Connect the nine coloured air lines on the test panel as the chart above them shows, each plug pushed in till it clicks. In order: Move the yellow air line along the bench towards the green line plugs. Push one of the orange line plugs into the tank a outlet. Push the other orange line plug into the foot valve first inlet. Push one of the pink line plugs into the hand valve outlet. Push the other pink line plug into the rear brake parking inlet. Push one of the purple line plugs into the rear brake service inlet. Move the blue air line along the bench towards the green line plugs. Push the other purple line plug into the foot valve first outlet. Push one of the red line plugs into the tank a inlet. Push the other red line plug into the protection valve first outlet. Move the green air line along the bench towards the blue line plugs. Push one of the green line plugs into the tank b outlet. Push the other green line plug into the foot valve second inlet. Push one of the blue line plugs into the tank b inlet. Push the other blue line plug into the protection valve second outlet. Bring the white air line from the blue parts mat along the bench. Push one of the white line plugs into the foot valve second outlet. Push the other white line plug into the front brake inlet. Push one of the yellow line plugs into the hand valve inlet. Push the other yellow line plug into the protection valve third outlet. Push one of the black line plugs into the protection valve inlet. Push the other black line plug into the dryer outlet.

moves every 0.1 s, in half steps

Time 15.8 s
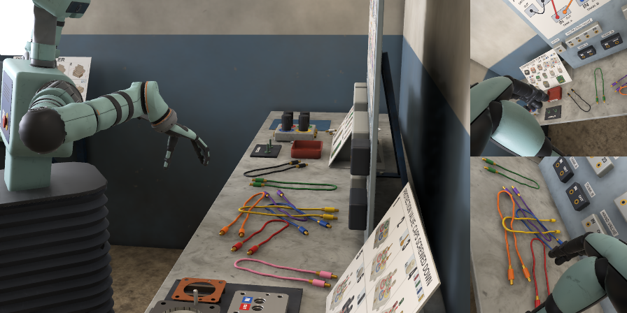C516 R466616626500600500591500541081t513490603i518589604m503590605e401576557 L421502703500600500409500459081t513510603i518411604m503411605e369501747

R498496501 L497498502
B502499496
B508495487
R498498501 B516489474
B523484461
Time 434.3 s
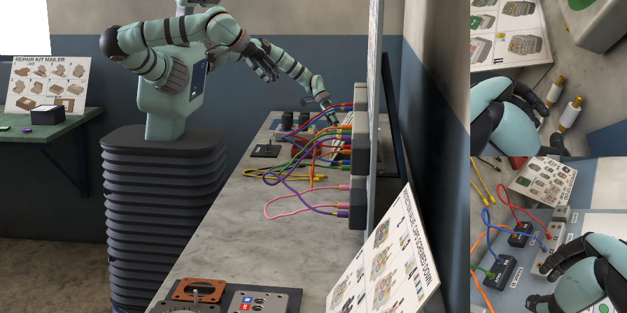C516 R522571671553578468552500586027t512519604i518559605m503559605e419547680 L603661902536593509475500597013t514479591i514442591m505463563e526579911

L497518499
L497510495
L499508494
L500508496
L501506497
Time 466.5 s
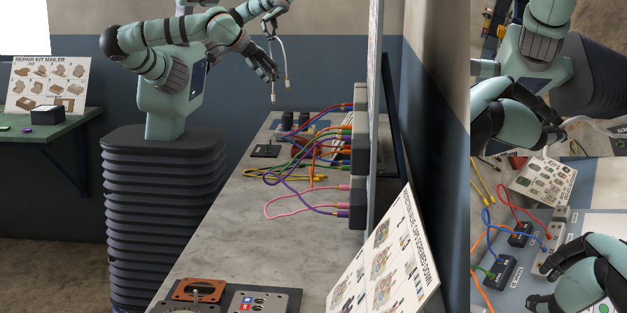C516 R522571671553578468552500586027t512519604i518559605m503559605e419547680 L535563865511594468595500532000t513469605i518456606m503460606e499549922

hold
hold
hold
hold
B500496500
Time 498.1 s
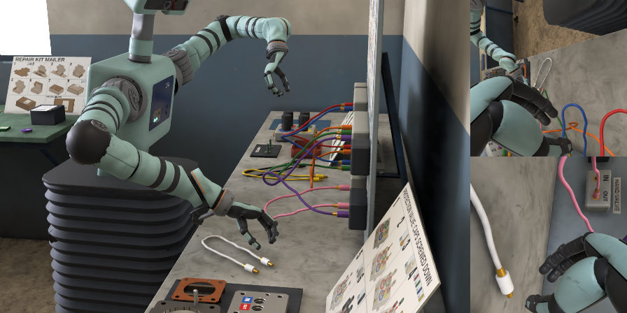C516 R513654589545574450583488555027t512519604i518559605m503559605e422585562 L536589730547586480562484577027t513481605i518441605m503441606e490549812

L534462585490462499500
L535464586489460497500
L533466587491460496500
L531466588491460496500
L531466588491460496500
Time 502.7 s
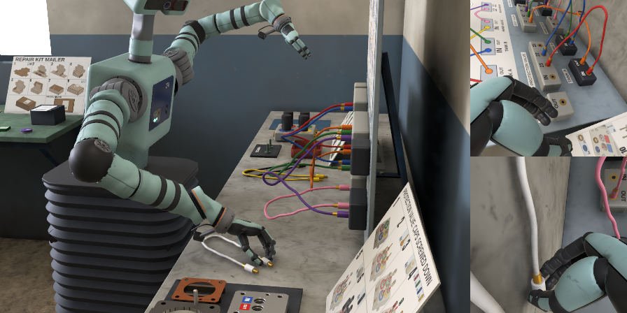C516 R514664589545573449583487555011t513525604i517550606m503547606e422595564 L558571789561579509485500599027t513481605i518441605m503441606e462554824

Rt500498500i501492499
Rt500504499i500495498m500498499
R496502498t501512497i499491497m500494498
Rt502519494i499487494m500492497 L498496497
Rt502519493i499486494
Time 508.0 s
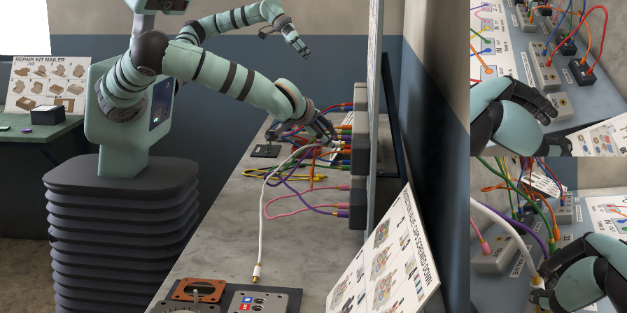C516 R553599607565576503519479596008t512526604i519547605m503546605e455542577 L558571789561579509485500599027t513481605i518441605m503441606e462554824

hold
hold
hold
hold
hold
hold
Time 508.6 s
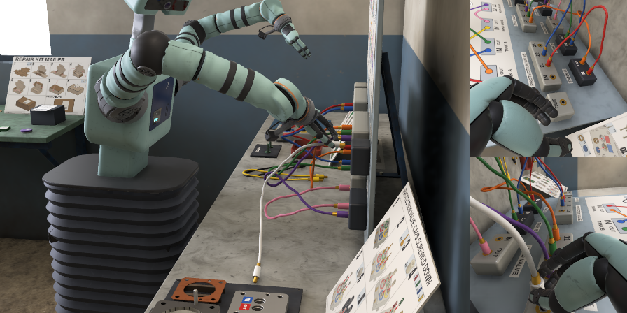C516 R553599607565576503519479596008t512526604i519547606m502546605e455542577 L558571789561579509485500599027t513481605i518441605m503441606e462554824

R505496501500504500500
R515496502499508498500e510508501
R514496501499506498500
R509496499
R508496498502502499500
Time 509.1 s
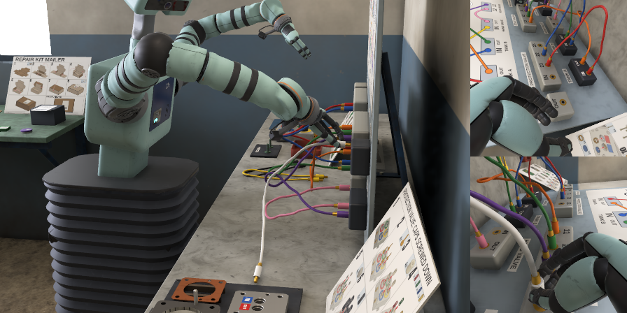C516 R557598607566575501522480595008t513526604i519547606m502546605e456543578 L558571789561579509485500599027t513481605i518441605m503441606e462554824

R506496499
R503496498
Ri497487495m502491496
hold
hold
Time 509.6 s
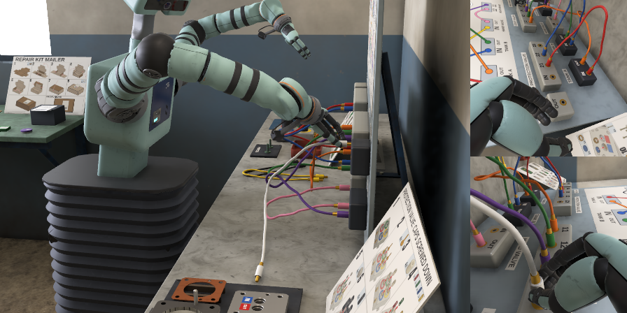C516 R558598607566575501523479595008t513526604i518548606m504546605e457543578 L558571789561579509485500599027t513481605i518441605m503441606e462554824

hold
hold
hold
R503498498t502523491i499485493m499490494
R507498496t504533483i499477488m500486491
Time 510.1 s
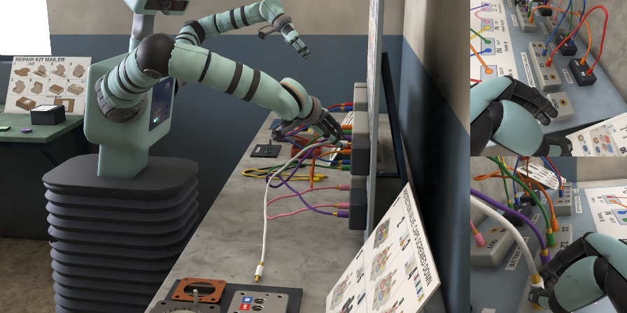C516 R558598607566575501523479595008t513526604i516548606m503546605e458543578 L558571789561579509485500599027t513481605i518441605m503441606e462554824

R509498495t505536480i500475486m500485490
R510500494t505536480m502485491
R511500491
R511502491
R513504490
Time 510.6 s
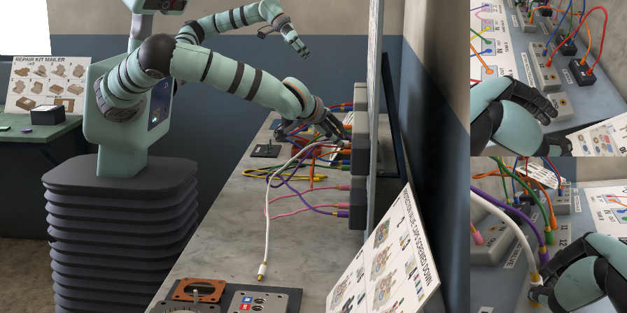C516 R559598607566575501522479595007t515527604i517547606m503545605e460544579 L557571790561579509485500599027t513481605i518441605m503441606e462554824

R514504489
R513506487
R513506487i499474485m501487493
R513506487
R515506486
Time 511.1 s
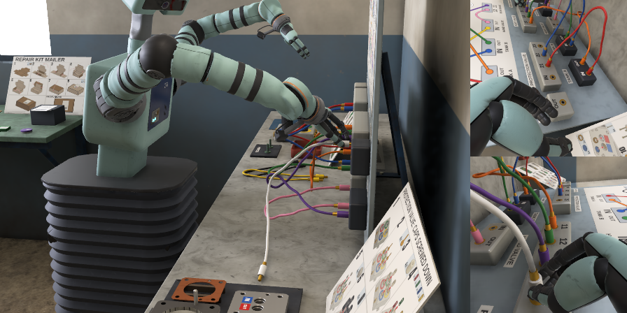C516 R560598606566575501522479595006t516528604i518548606m502545605e460544579 L557571790561579509485500599027t513481605i518441605m503441606e462554824

hold
hold
hold
hold
hold
R512506488
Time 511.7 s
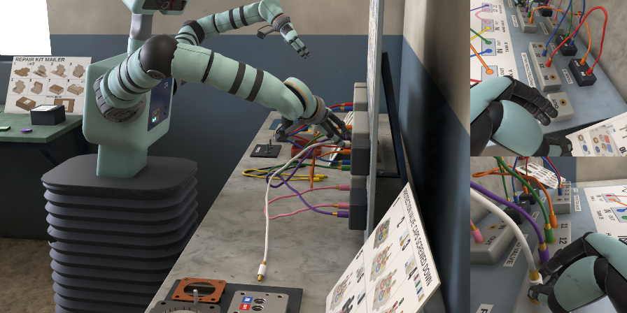C516 R560598606566575501522479595006t516528603i518548606m502545605e461544579 L557571790561579509485500599027t513481605i518441605m503441606e462554824

hold
R513506487
R511506487
hold
R512506486
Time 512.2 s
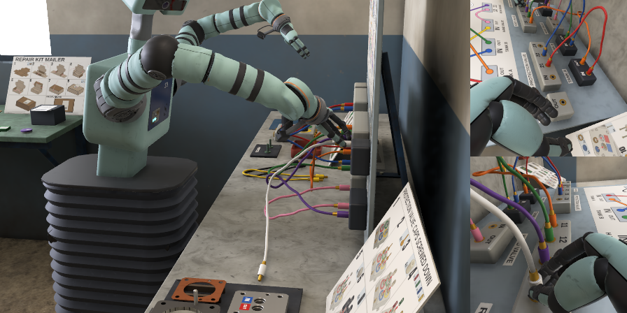C516 R560598606566575501522479595006t515528603i518548606m502546605e461545579 L557571790561579509485500599027t513481605i518441605m503441606e462554824

hold
hold
R507506491
R501504495
R497502499
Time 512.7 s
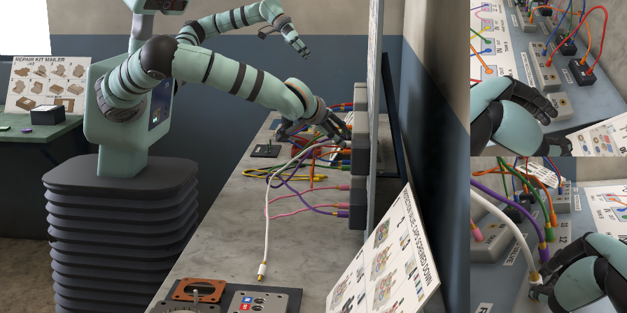C516 R560598606566575501522479595006t515528603i518548606m502546605e460544579 L557571789561579509485500599027t513481605i518441605m503441606e463554824

R493502504
R492500502
hold
hold
R496496500500500500500
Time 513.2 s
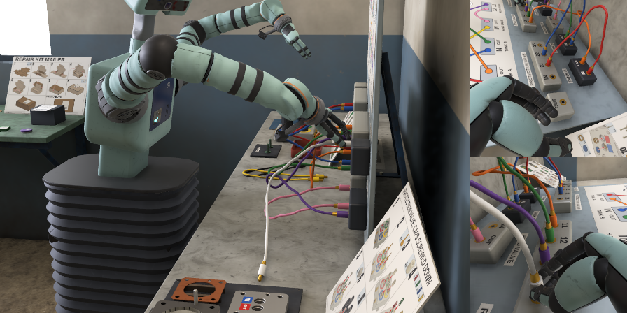C516 R560598606567575501523479595006t513528603i518548606m502546605e459544578 L558571789561579509485500599027t513481605i518441605m503441606e462554824

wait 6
Rt506535480
Rt504526488i499481491m502490495
Rt501508498i500494498m501497499
Rt500499500i500501500m500501500
R497496499t500499500m500502500
Rt500499500i500502500m500503500
